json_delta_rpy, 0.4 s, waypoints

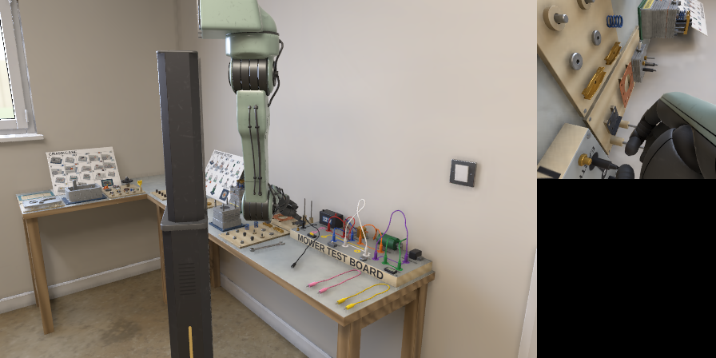R 352 538 87, 80 11 -59, -16 99 -3, 5, tips 22 39 129, 24 74 131, 8 52 89, -14 48 80. Base. Camera -58 -1091 671, 16 96 -23, 99 -16 0

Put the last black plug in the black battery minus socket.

{"arm": {"position": {"x": -32.3, "y": -69.1, "z": 0.6}, "rotation": {"roll": -10.1, "pitch": 20.0, "yaw": 8.5}, "thumb": {"thumb_x": 0.2, "thumb_y": -0.4, "thumb_z": 0.3}, "index": {"index_x": 0.1, "index_y": 0.2, "index_z": -0.4}, "middle": {"middle_x": 0.0, "middle_y": 0.1, "middle_z": 0.2}, "ring": {"ring_x": 0.0, "ring_y": 0.0, "ring_z": 0.1}}, "base": {"forward": 0.1, "left": 0.0, "turn_left": 0.0}}
